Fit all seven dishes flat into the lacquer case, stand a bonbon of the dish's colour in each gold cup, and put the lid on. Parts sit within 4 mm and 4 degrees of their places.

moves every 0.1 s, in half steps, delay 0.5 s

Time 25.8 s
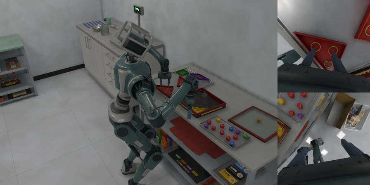C531 R563727561500600500488500401110e511701515 L541769717500600500597500475054e498692776

L505528505e516502493
L504530503
L500526500
L500520500
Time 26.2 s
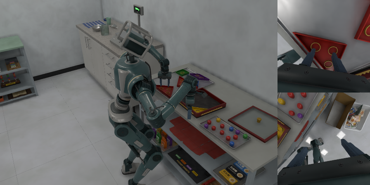C531 R563727561500600500488500401110e511701515 L541769718500600500597500476054e498692776

L500510500
hold
hold
L500500500500500500495
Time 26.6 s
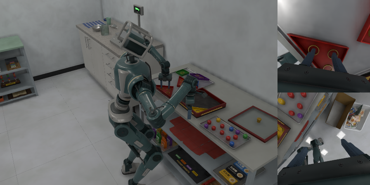C531 R563727561500600500488500401110e512701515 L542775718499600500597501476054e501693775

hold
L500500500500500500495
L500500500500500500495
L500500500500500500495
L500500500500500500495
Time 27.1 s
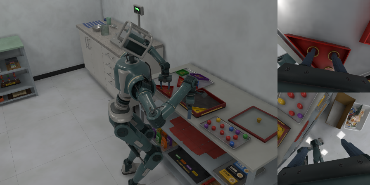C531 R563727561500600500488500401110e512701515 L542777718499600500597501476054e501694775

L500500500500500500495
hold
L500498500500500500495
L500486500
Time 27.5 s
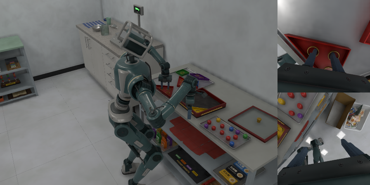C531 R563727561500600500488500401110e512701515 L542777718499600501597501476044e501694775

L500470500500500500504
L500452500
L502440498500502500500
L519442487500514500500
L538454473500530500500
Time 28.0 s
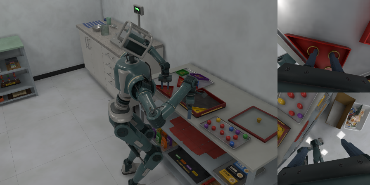C531 R563727561500600500488500401110e512701515 L542776718499600501597501476040e501693775

L564472455500550500500e570474463
L580488444500564500500e589482448
L589498438500570500500e591490442
L592500436498570498500e586498435
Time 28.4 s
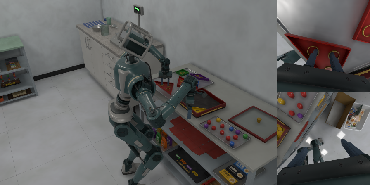C531 R563727561500600500488500401110e512701515 L543765717499600500596501472040e500690775

L592498436498572498500
L592498436498572498500
L591498438500572500500
L591498438500572500500
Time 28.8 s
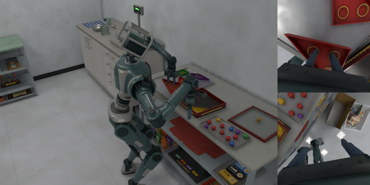C531 R563727561500600500488500401110e512701515 L556761708499600501580501440040e511686768

L591502438498572498500
L587508441498568498500
L575512449500560498500
L561516459500548498500
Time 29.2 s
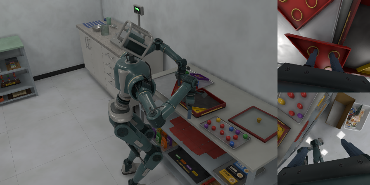C531 R563727561500600500488500401110e512701515 L575761695499600500541501409040e528687754

L544516474498534498500
L525512485500520500500
L513506494500510500500
hold
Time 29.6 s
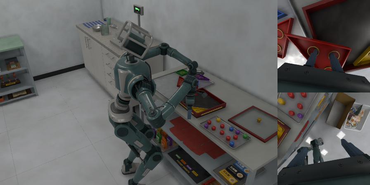C531 R563727561500600500488500401110e512701515 L593762682499600500492500400040e541691737

hold
hold
hold
hold
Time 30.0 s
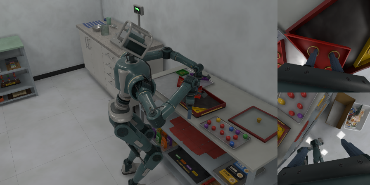C531 R563727561500600500488500401110e512701515 L601765677499600500469500405040e546696725

L499502504
L499504506
L499506506
L499508504502500500500
L500510502
L500510500
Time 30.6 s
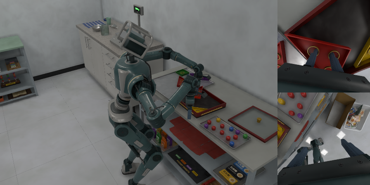C531 R563727561500600500488500401110e511701515 L602765677500600500469500405040e545696726

L500510500
L500512502
L500512500
L500510500
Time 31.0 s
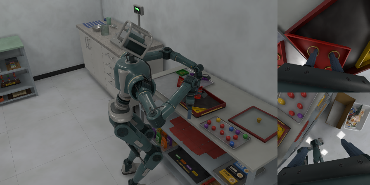C531 R563727561500600500488500401110e511701515 L601767678500600501469500405040e545697726

L500510500
L500510500
L500510500
L500510500
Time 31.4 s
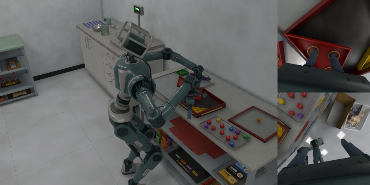C531 R563727561500600500488500401110e511701515 L601769678500600501469501405040e546698726

L498512502
L498512502
L500510502
L500510502
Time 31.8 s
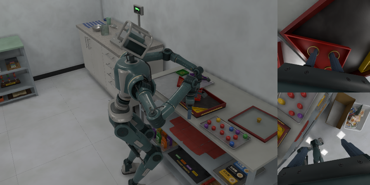C531 R563727561500600500488500401110e511701515 L601771678500600501470501405040e546699725

L500510502
L500508500
L500500500
hold
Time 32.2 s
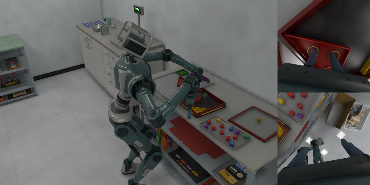C531 R563727561500600500488500401110e511701515 L601774678500600501469501405040e546700725

hold
hold
hold
hold
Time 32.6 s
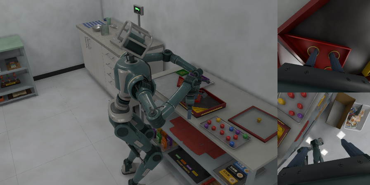C531 R563727561500600500488500401110e511701515 L601775678500600501469500405040e546701725

L500500500500500500510
L500500500500500500507
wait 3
L500492500
L500482500
L500464500
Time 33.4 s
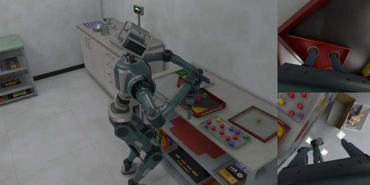C531 R563727561500600500488500401110e511701515 L601775678500600501469500405047e546701725

L500450500
L500444500
L500448500
L500464500498500500500
L500476500
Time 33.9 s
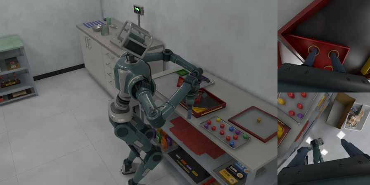C531 R563727561500600500488500401110e511701515 L601773679500600501469501405047e546700726

L500488500
hold
hold
hold
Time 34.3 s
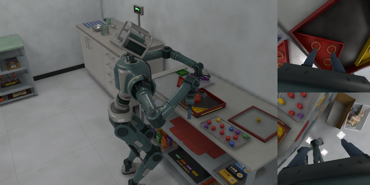C531 R563727561500600500488500401110e511701515 L601762679500600501469500405047e545695727

B500500496
B499500487
B498501474
B498501461
B497501450
B496501440
